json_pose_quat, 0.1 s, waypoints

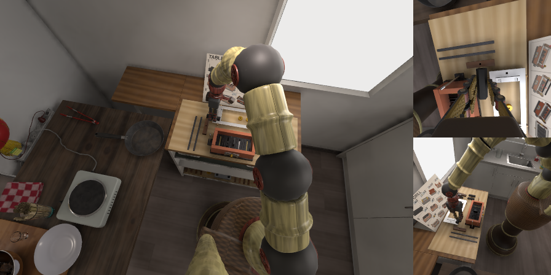R 551 374 134, -10 0 -99, 99 8 -10, 26. Base. Camera 36 220 1044, 38 14 -91, 36 -93 0
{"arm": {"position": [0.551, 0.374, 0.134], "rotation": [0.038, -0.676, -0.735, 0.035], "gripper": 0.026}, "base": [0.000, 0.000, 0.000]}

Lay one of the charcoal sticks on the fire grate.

{"arm": {"position": [0.521, 0.341, 0.154], "rotation": [0.059, -0.844, -0.532, 0.035], "gripper": 0.000}, "base": [0.000, 0.001, 0.000]}
